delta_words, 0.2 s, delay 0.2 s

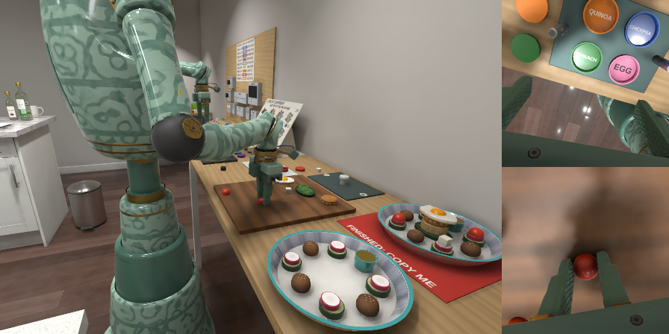R 45 324 677, -1 100 0, 46 1 -89, 26. L -230 166 1241, 0 100 0, 44 0 -90, 110. Base. Camera 357, 1 32 95, 100 -2 0

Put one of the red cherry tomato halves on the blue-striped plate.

R right 30 up 39 near 49 close 3 L right 0 B500500500
